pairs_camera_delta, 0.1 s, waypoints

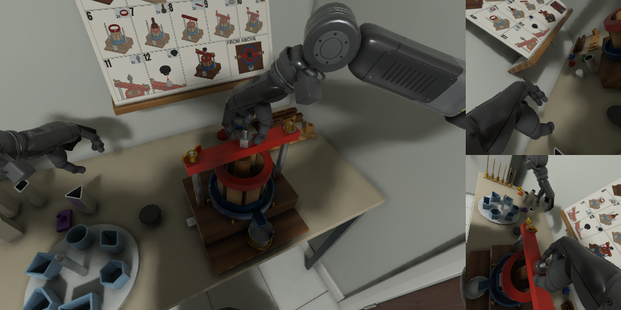R 25 -38 452, -1 68 74, -97 -20 17, 21, tips 15 22 124, 15 72 125, 7 43 74, -10 40 65, -21 39 59. L -339 6 520, 8 47 88, -37 83 -41, 44, tips 15 -17 125, 23 -77 126, 6 -76 125, -10 -41 66, -21 -39 60. Base. Head -13 43. Camera 577, 2 -67 -74

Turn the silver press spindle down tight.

R: position x=-1 y=+1 z=+0 rotation rx=+0.6 ry=-26.6 rz=-28.7 grip=-1 thumb thumb_x=+0 thumb_y=+0 thumb_z=+0 index index_x=+0 index_y=-1 index_z=+0 middle middle_x=+0 middle_y=+0 middle_z=+0 ring ring_x=+0 ring_y=+0 ring_z=+1 little little_x=+0 little_y=+0 little_z=-1 | L: position x=+0 y=+0 z=+0 grip=-1 thumb thumb_x=+0 thumb_y=+0 thumb_z=+0 index index_x=+0 index_y=+0 index_z=+0 middle middle_x=+0 middle_y=+0 middle_z=+0 ring ring_x=+0 ring_y=+0 ring_z=+0 little little_x=+0 little_y=+0 little_z=+0 | base forward=+0 left=+0 turn_left=+0.0
